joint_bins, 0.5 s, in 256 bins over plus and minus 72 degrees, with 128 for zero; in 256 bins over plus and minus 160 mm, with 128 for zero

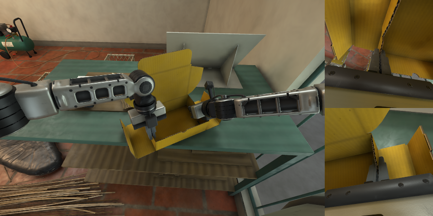R joints 72 58 -111 107 12 -37 84, 502 -234 850, 69 16 -71, 22 -98 -1, 2. L joints 76 8 -97 81 91 -80 85, 385 -34 879, -22 -5 -97, 23 -97 0, 2. Torso joints 459. Base. Head -12 49. Camera 116 -16 1330, 65 -14 -75, -21 -98 0

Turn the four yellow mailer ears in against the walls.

128 128 128 128 128 128 128 0 128 128 128 129 128 128 129 115 128 128 128 128 128 128
